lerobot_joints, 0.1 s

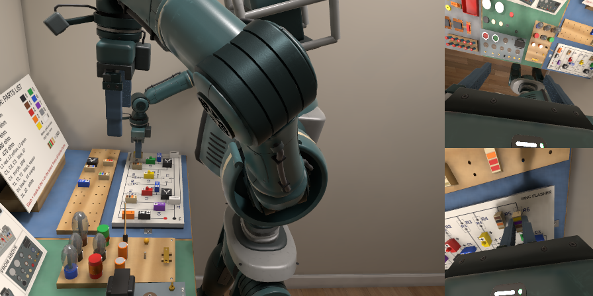R joints 61 89 -89 102 84 -63 14, 334 -490 67, 0 0 -100, 0 -100 0, 15. L joints 153 40 -110 107 -39 100 -117, 313 161 502, 0 0 -100, 0 -100 0, 110. Torso joints 501. Base. Camera 241 694 724, -17 -87 -45, -98 13 13
{"right_j1.pos": 61.0, "right_j2.pos": 89.2, "right_j3.pos": -88.6, "right_j4.pos": 102.2, "right_j5.pos": 83.5, "right_j6.pos": -63.1, "right_j7.pos": 14.3, "right_grip.pos": 13, "left_j1.pos": 153.4, "left_j2.pos": 40.5, "left_j3.pos": -110.0, "left_j4.pos": 107.1, "left_j5.pos": -39.0, "left_j6.pos": 100.0, "left_j7.pos": -117.4, "left_grip.pos": 100, "t1.pos": 500.8, "forward.pos": 0.0, "left.pos": 0.0, "turn_left.pos": 0.0}

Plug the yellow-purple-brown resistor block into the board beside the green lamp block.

{"right_j1.pos": 60.7, "right_j2.pos": 89.1, "right_j3.pos": -88.7, "right_j4.pos": 102.1, "right_j5.pos": 83.3, "right_j6.pos": -62.7, "right_j7.pos": 14.5, "right_grip.pos": 0, "left_j1.pos": 153.4, "left_j2.pos": 40.4, "left_j3.pos": -110.0, "left_j4.pos": 107.1, "left_j5.pos": -38.9, "left_j6.pos": 100.0, "left_j7.pos": -117.4, "left_grip.pos": 100, "t1.pos": 500.8, "forward.pos": 0.0, "left.pos": 0.0, "turn_left.pos": 0.0}
